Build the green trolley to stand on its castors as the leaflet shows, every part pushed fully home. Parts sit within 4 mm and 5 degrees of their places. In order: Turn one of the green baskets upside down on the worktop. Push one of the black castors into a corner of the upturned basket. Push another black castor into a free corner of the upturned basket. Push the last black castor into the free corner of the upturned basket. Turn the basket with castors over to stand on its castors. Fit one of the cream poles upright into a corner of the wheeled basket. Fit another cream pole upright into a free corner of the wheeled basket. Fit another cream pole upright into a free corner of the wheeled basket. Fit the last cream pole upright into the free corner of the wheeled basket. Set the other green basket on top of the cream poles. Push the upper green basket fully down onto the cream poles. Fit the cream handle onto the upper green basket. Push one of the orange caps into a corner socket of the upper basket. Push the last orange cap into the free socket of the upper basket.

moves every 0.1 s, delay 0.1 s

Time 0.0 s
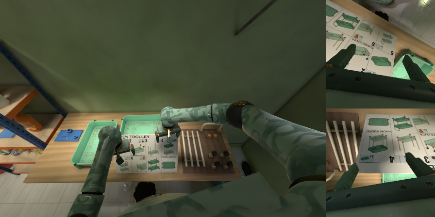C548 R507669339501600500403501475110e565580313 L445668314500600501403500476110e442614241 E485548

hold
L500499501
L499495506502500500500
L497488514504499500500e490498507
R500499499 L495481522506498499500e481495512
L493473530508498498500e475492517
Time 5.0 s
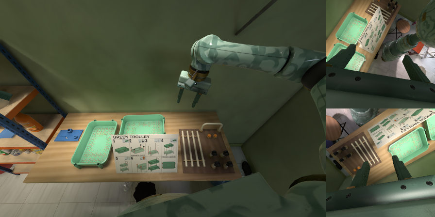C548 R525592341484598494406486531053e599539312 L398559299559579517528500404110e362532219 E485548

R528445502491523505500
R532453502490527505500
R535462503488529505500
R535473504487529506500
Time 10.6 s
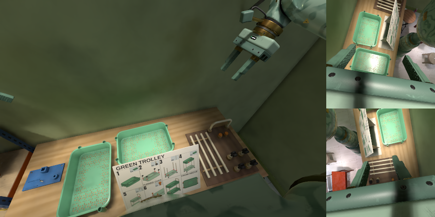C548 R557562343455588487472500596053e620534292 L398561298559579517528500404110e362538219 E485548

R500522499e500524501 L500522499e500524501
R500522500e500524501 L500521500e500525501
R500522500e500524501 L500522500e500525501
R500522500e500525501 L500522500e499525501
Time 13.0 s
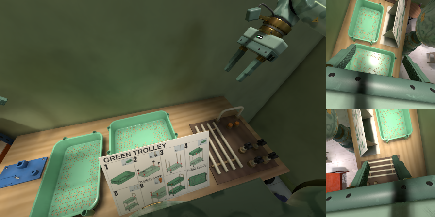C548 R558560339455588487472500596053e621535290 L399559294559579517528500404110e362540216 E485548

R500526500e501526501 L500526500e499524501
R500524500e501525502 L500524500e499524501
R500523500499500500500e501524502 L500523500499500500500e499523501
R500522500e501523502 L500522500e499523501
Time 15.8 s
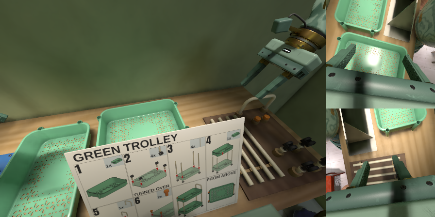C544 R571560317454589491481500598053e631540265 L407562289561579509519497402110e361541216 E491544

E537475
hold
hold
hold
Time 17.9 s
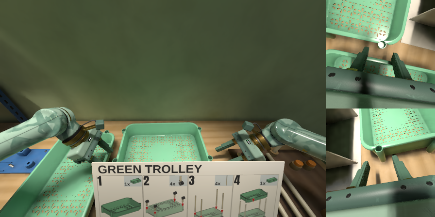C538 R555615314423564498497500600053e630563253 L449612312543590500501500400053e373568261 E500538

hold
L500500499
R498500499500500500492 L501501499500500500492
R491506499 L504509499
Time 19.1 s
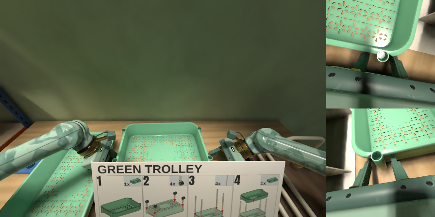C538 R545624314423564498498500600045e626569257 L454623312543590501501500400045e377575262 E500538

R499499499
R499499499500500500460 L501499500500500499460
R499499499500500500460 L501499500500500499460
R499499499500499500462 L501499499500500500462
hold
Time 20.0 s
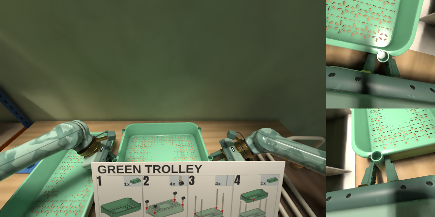C538 R545623314423564499498500600021e626569257 L454623312543590501502501400021e377575262 E500538

R499468501513500500500 L501468502512501494500
R499470503514499500500 L502470504514502490500
R500473505515499499500 L502472505515503487500
R500476507515500498500 L502474507515504485500
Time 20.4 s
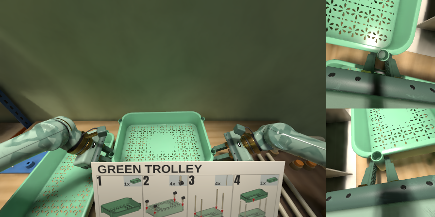C538 R545610315424564511498482598021e629563253 L454611314550585517502519402021e372571258 E500538

R500476508515501497500 L503474509515504487500
R500474511516501496500 L503473511516504490500
R501475514518502495500 L503473513518503495500
R501476516519503495500 L503474515519501498500
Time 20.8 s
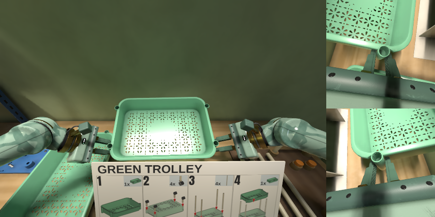C538 R545599320428563529498457590022e632558250 L455599319563569535501544410021e368567250 E500538

R502478517520503495500 L504476517519500500500
R502481517520504495500 L504480518519500501500
R502485518520504495500 L504485519519499502500
R501488518520504496500 L504489518519498503500
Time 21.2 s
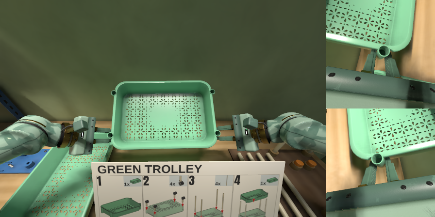C538 R547591328434557550499433574022e633557248 L456590327563557553501568426021e368568249 E500538

R502492517520504497500 L504493517519498503500
R502495516520504497500 L505496516519499502500
R503498514520503498500 L505499515519499501500
R502499513520502500500 L505500514519500501500
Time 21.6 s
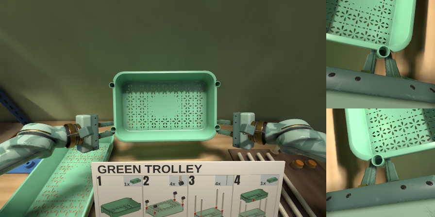C538 R548588335439542568499415552021e633560247 L457588334560541568500586448021e370575248 E500538

R503499511519500501500 L506500512519501500500
R503499509519499501500 L506500509519502500500
R503500506519497502500 L506500507519504499500
R503500504519494502500 L506500505519506499500
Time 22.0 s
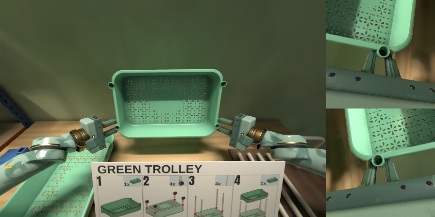C538 R550588338439524576499404529021e632566244 L459587338561523576500596471021e373582246 E500538

R503500502518492502500 L506500503518507499500
R503500500517491502500 L506500502517509499500
R503500499517490501500 L506500501516510500500
R503500499516489500500 L506500500516511501500
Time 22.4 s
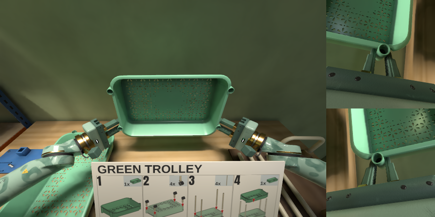C538 R551588339430503572499400503021e630574241 L461587339570501572500600498021e375586245 E500538

R503499499515487499500e495506507 L505500499515512501500
R503499498515487499500 L505499499514513502500e498486517
R503500498514487498500 L504499499514513503500
R503500499514487497500 L504500499513513504500
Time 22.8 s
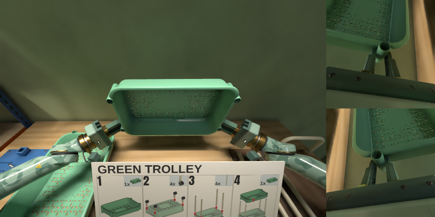C538 R553588339418489557499402480021e627577243 L463587340581488557501598521021e374581251 E500538

R503499499513486496500 L504499500512514505500
R503499499512486495500 L503499500512514505500
R503499500512487495500 L503499500512513506500
R503499500512487494500 L503499501512513507500
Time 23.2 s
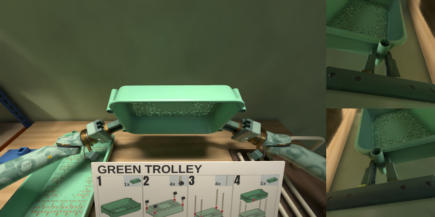C538 R554588339407485535499409459021e624579252 L465587339592484534501591542021e377577261 E500538

R503499501512486493500 L503499502512513508500
R503500502512486492500 L503500502512513508500
R502500503512487492500 L502500502511513509500
R502499503512488491500 L502500503511513509500
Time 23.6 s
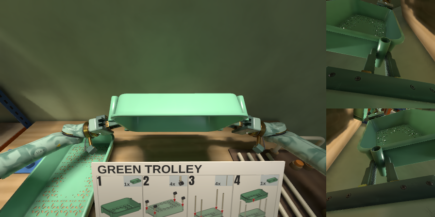C538 R555588340401491514499418443021e619578262 L467587340599490514501582557021e382575269 E500538

R502500503512488490500 L502501504511512510500
R503502503512488490500 L502502505511512511500
R502503504512489490500 L502503505511511512500
R502505504512490489500 L502505504511511511500
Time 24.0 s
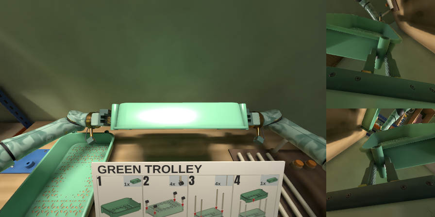C538 R556589342400502499499428430022e615575270 L467588342600501497501572569021e386572276 E500538

R502506504512490489500 L502507503511510512500
R502508504512490488500 L502509503511510513500
R502510503511491488500 L502510503511509514500
R502511503511492488500 L502511503511509513500
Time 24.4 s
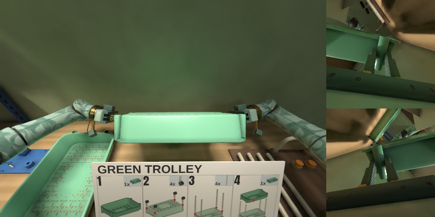C538 R557592344403520487499441419022e609570279 L468592344597520485501559581021e392567284 E500538

R501512502512493489500 L502512503511509514500
R501513502512494488500 L501513503512507514500
R501515502512494488500 L501514502512507514500
R501516502512495489500 L501516502511506515500
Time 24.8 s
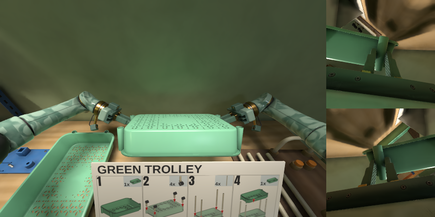C538 R558598345409538483499457410021e606566283 L469598345589541479501543590021e396562289 E500538

R501517502511496489500 L502517502511505515500
R501517501512496489500 L502517501511505515500
R500517501512497489500 L501517501511504515500
R500518501512498489500 L501519501511504515500
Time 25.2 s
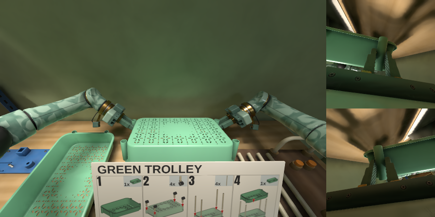C538 R559607346419557486499475403022e608565282 L469606347574565483501525597021e398558291 E500538

R500519501512497489500 L501519501511503516500
R500519501511498489500 L501519500511502516500
R500519500511499489500 L501519500510501516500
R499519500510500489500 L501518499509501514500
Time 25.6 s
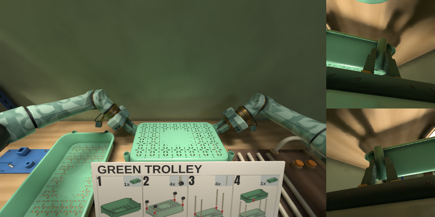C538 R559615347429571495499492400022e611566279 L469615348557582493501508600021e398555292 E500538

R499516500508500492500 L501515499507500511500
R499513499505500495500 L502513499504500507500
R498512499 L502512498
R498511499 L502511498500500501500
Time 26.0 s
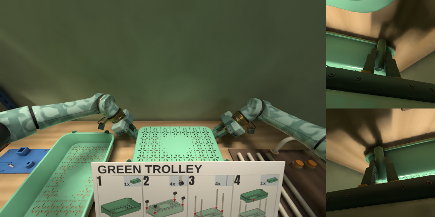C538 R560621347435576501499500400021e612567277 L469621348548588500501500600021e399555292 E500538

R498506499 L502507498
R498501499
hold
hold
R498501499500500499510 L502502499499500500510
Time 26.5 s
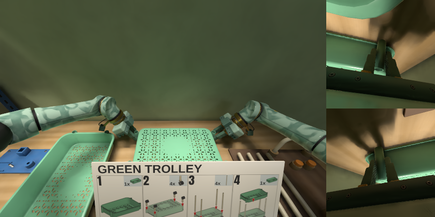C538 R560623347436576501499500400021e612568278 L469622348547588500501500600021e399555293 E500538

R498501499500500499508 L502502499499500500508
R498500500500500500500
hold
R498499499
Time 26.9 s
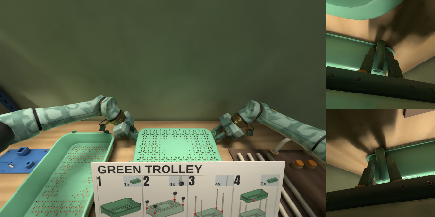C538 R560623347436577501499501400029e612568277 L469623348547588499501500600029e400555293 E500538

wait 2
Re500496502
Re502488504
Re502483505
Re501481506
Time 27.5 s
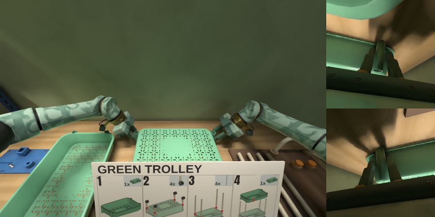C538 R560623347436577501499501400029e612564279 L469623348547588499501500600029e400555293 E500538

Re500480506
Re499481507
Re498481507
Re497481507
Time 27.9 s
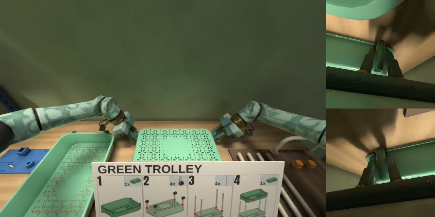C538 R560624347436577501499501400029e612558281 L469623348547588499501500600029e400555293 E500538

Re495481508
Re494481508
Re493482508
Re493485507
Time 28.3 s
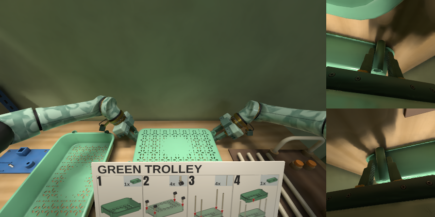C538 R560623347436577501499501400029e611549283 L469623348547588499501500600029e400555293 E500538

hold
hold
hold
R507488499 L496488499
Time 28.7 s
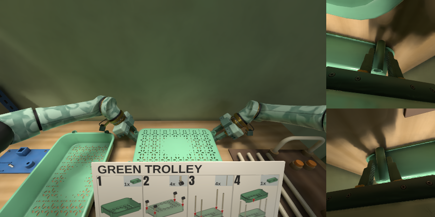C538 R560623347436577501499501400029e609545285 L469623348547588499501500600029e400555293 E500538

R517477498500500500526 L489477498500499499516
R528473492e518488484 L482470497
R533475484499500499500e524491476 L476470496500500500500
R539481471499500497500e531492466 L469473493
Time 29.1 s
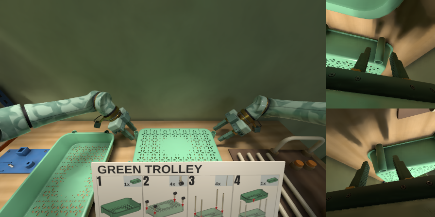C538 R568615345436577501499501400055e616541278 L463613347547588500501500600045e394549289 E500538

R542488460500500496500e535495456 L462478489
R543491454500500496500e534500451 L458480487
R543492454499500496500 L458482487
R543493455499500496500 L464486489
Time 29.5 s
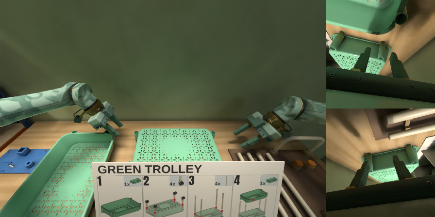C538 R584610331440580502499501400055e627540263 L449605344547588500501500600045e385546283 E500538

R544493454499500496500 L472489491
R544492453499500496500 L484493495
R544492454499500496500
R544493454499500495500 L500500500
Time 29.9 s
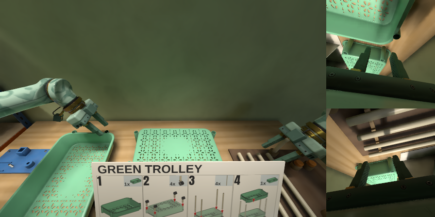C538 R602607311445583502498501400055e636542240 L437600340547588500501500600045e378543276 E500538

R544493454499499495500
R543492454499499496500
R543492454499500496500
R544493454499500495500
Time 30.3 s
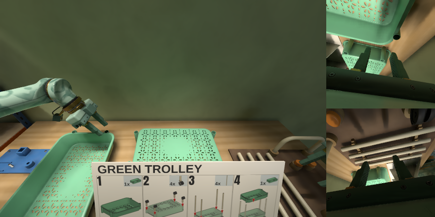C538 R622603289451587502498501400055e637551215 L437600340547588499501500600045e378543276 E500538

R544493454499500495500
R544493454499500496500
R543494454499500496500
R542501457499500496500
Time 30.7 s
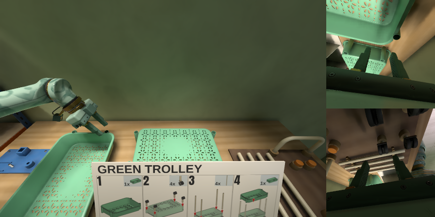C538 R639601272456590502498501400055e635551204 L437600340547588499501500600045e378543276 E500538

R539508461
R532514468e498497493
R523515477499500499500e499501497
R513510487e499501498
